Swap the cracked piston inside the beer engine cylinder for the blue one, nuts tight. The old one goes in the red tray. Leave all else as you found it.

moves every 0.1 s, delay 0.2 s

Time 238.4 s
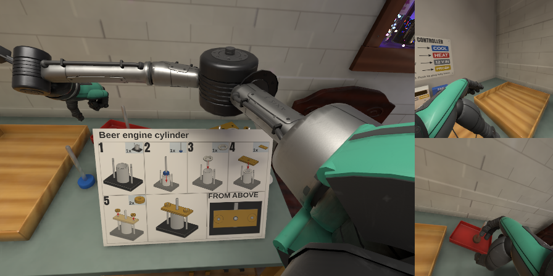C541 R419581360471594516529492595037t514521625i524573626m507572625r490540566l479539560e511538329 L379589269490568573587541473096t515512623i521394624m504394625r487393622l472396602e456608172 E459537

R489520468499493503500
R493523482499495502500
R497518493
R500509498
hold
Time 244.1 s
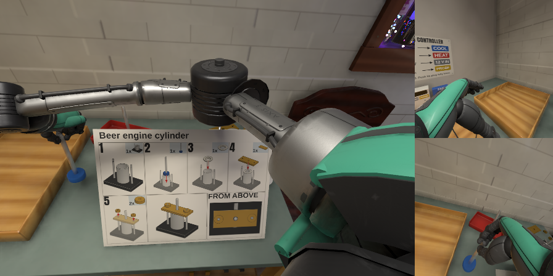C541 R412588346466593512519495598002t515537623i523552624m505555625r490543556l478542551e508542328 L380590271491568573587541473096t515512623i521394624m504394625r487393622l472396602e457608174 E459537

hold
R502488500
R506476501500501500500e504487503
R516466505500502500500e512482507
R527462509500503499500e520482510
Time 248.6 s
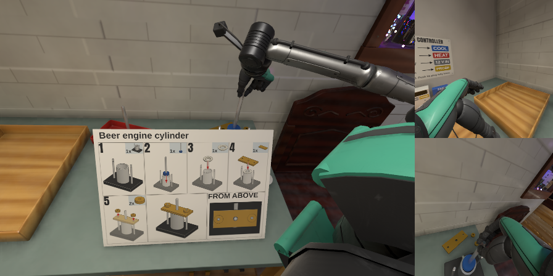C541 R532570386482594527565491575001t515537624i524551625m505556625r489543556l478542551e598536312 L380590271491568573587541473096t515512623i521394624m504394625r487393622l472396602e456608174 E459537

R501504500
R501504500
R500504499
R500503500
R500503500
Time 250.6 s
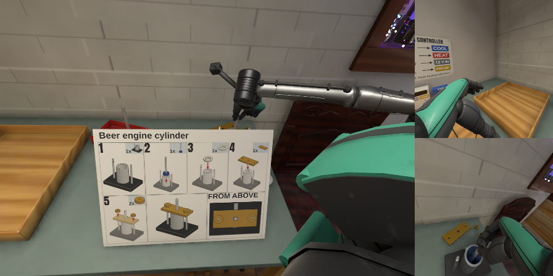C541 R531592386482595527565491575001t515537624i524551625m505556625r489543556l478542551e598537313 L380590271491568573587541473096t515512623i521394624m504394625r487393622l472396602e456608174 E459537

R500500500
R500502500
R500504499
R500504499
R500504499
R500504500
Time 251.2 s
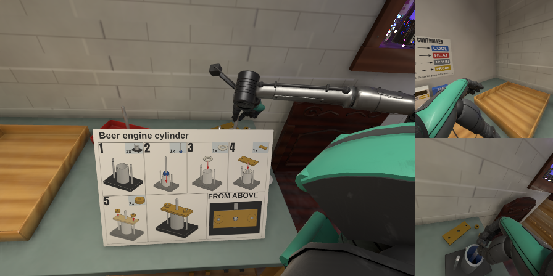C541 R531594386482595527565491575001t515537624i524551625m505556625r489543556l478542551e598537313 L380590271491568573587541473096t515512623i521394624m504394625r487393622l472396602e456608174 E459537

R500504500
R500499500
hold
hold
hold
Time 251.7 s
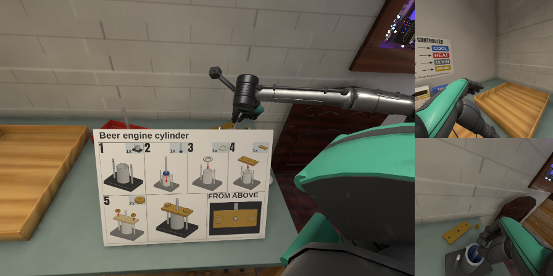C541 R531593390482594527565491575001t515537624i524551625m505556625r489543556l478542551e597535317 L380588276491568573587541473096t515512623i521394624m504394625r487393622l472396602e456606178 E459537

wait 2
Rt499512496m500490495
R501500500t499505498i499499499m500496498
Rt500499500i500501500m500501500
Rt500499500m500501500
Rt500498500i500502500m500502500
Rt500498500i500503500m500502500
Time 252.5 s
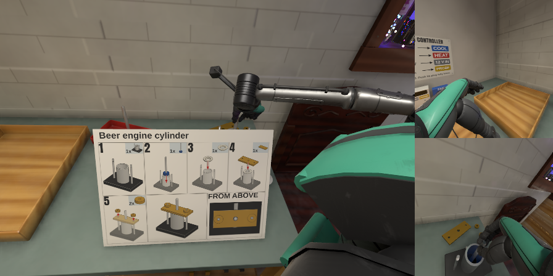C541 R531594386482594527565491575004t515536624i524552625m505557626r489543556l478542551e598537313 L380590271491568573587541473096t515512623i521394624m504394625r487393622l472396602e456608174 E459537

Rt500495500i500506500m500504500
Rt500490500i502516500m501511499r500500503l501499504
Ri500514501m501509500r500498506l500499504
Rt500495501r500499504l501497504
Ri499503500r500498505l501498503
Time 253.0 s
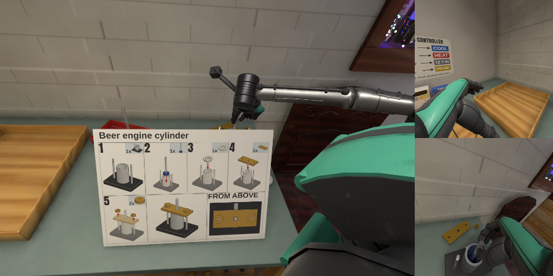C541 R532595386482595527565491575020t515529624i525562625m505565625r490543558l478541553e598537313 L380590271491568573587541473096t515512623i521394624m504394625r487393622l472396602e456608174 E459537

Rr501498504l501499503
hold
Rr500500502
Rr500500502l500500502
hold
Rr500500501
R500499499t500499500i500501501m501501500
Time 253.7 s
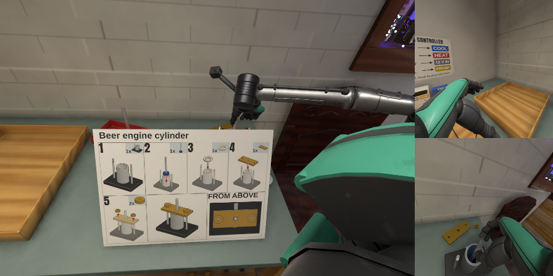C541 R532595386482595527565491575028t515526625i524568625m506568626r490540566l479539559e598537313 L380590271491568573587541473096t515512623i521394624m504394625r487393622l472396602e456608174 E459537

R501490497t500493500i500506501m501507500
R504479494t500487500i500512501m500512500
R507473492500495499500t500483500i500516500m500516500
R508475490499490498500t500482500i500518500m500517500
R510484490499485497500t500486499i500513499m500513499
R511493490499482496500
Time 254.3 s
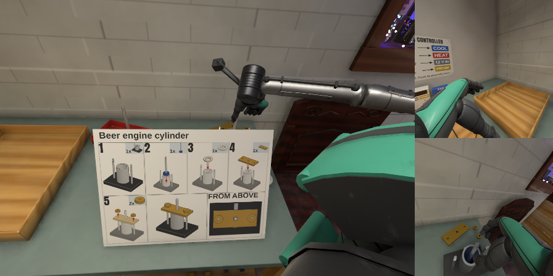C541 R534586383481595526561490578055t515512625i524582626m506582626r490540566l478539560e602535308 L380590271491568573587541473096t515512623i521394624m504394625r487393622l472396602e456608174 E459537

R511499489499481496500m500503500
R511500489499481496500
R512500489499481496500
R511500489499481495500e513496472
R511501489499481496500
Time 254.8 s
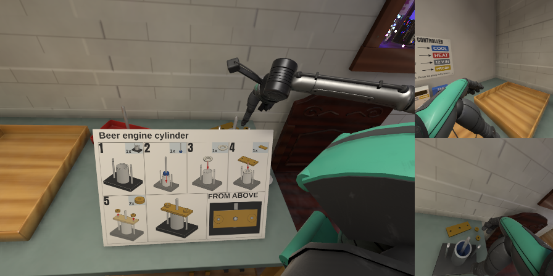C541 R539584377481596519532488594077t515501624i524592625m506593625r490540566l478539560e610531294 L380590271491568573587541473096t515512623i521394624m504394625r487393622l472396602e456608174 E459537

R511501489499481496500
R512503489499481496500
R511504489499481496500
R511507489499481496500
R511509488499481496500
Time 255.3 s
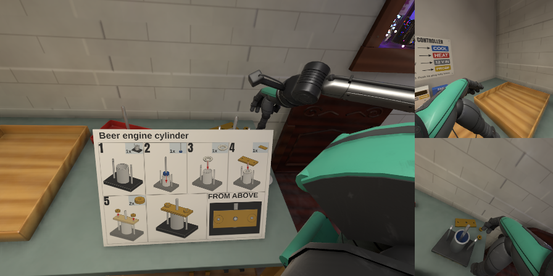C541 R545585371484598512498488599077t515501624i524592625m507593625r490540566l478539560e614528281 L380590271491568573587541473096t515512623i521394624m504394625r487393622l472396602e456608174 E459537

R512512488499481496500e501493486
R511513489499481495500e501494489
R511514489499481495500e500495492
R511515488499480496500
R511518488499480496500
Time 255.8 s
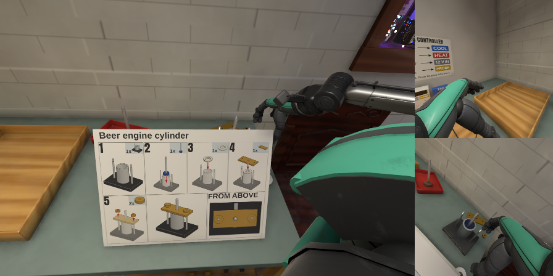C541 R550588369489599506467490594077t515501624i524592625m507593625r490540566l478539560e614523279 L380588276491568573587541473096t515512623i521394624m504394625r487393622l472396602e456606178 E459537

R510522489499481496500
R509534490499483496500
R508547491500485496500
R507552493500488497500
R505550494500491498500e499517516
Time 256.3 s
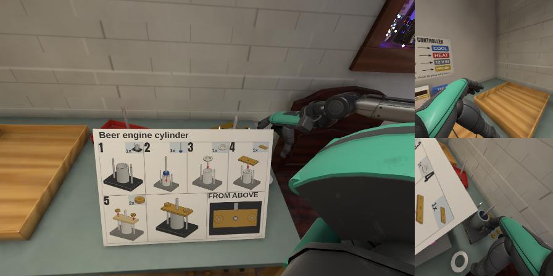C542 R556605359496600502435496576077t515501624i524592625m507593625r490540566l478539560e615528275 L380591270490568573587541473096t515512623i521394624m504394625r487393622l472396602e457610173 E459537

R503542496500494499500e499515514
R501531498500497499500e498510513
R501518499
hold
hold
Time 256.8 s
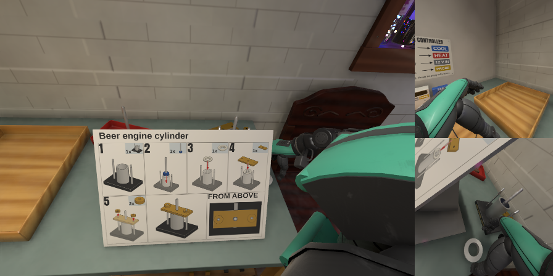C541 R558626357498600501427498568077t515501624i524592625m507592625r490540566l478539560e614533282 L380590271491568573587541473096t515512623i521394624m504394625r487393622l472396602e456608174 E459537

hold
hold
R501509500
R501518501
R501520501
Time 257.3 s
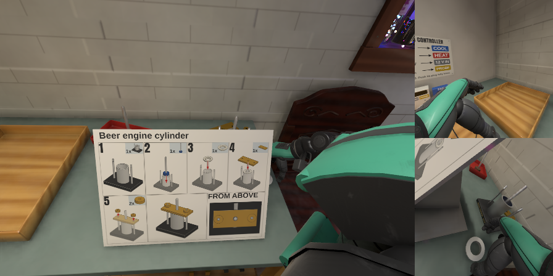C541 R558625361499600502427498568077t515501624i524592625m507592625r490540566l478539560e614531286 L380588276491568573587541473096t515512623i521394624m504394625r487393622l472396602e456606178 E459537

R500516500
R500509500
hold
hold
hold
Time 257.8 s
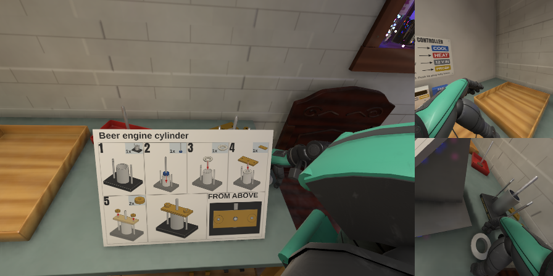C541 R558635358499600501427498568077t515501624i524592625m507592625r490540566l478539560e613535286 L380590271491568573587541473096t515512623i521394624m504394625r487393622l472396602e456608174 E459537

R501501500
R500503500
R500505500
R500505500
R500500500
hold
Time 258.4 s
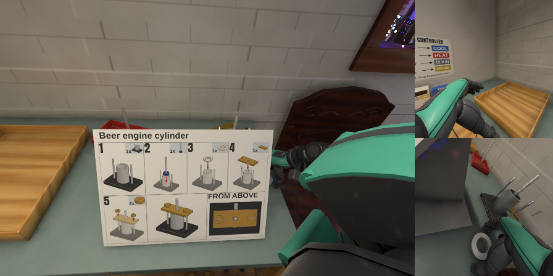C541 R558634362498600502427498568076t515501624i524592625m507592625r490540566l478539560e612534291 L380588276491568573587541473096t515512623i521394624m504394625r487393622l472396602e456606178 E459537

R500500500
hold
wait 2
R500499500
R500498500
hold
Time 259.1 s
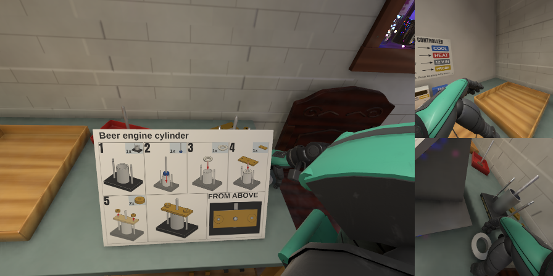C541 R558634362499600502427498568077t514501624i524592625m507593625r490540566l478539560e612534291 L380588276491568573587541473096t515512623i521394624m504394625r487393622l472396602e456606178 E459537

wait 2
Rt501508501i500493501m500495500
Rt501513501i500487501m500489500
Rt500513500i500487500m500488500
Rt500510500i500490500m500488500
Rt500508500m500495500
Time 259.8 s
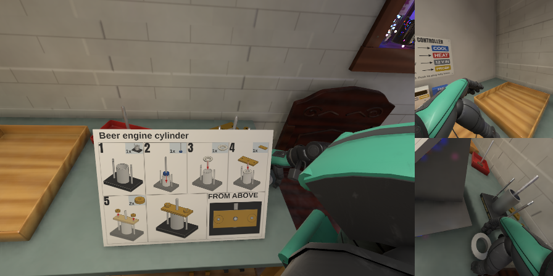C541 R558635358499600501427498568066t515507625i524586626m507588626r490540566l478539560e613535287 L380590271491568573587541473096t515512623i521394624m504394625r487393622l472396602e456608174 E459537

Rt500499500i500499500m500499500
Rt500504499i499498499m500498499r500500499l500500499
Rt501510499i499495499m500496499r500500497l501500497
Rt501513498i499494499m500495498
Rr500500497l501501497
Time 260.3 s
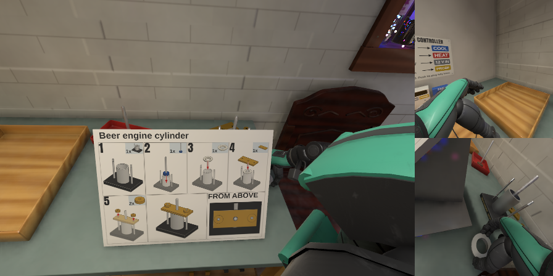C541 R558633362499600501427498568052t515512624i524579625m506580625r490540566l478539559e612533290 L380588276491568573587541473096t515512623i521394624m504394625r487393622l472396602e456606178 E459537

Rt500514498i500492499m500492498r500500497l501501497
Rt500513499m500492499r500500497
Rr500500497l500500498
Rr500500497l500500498
hold
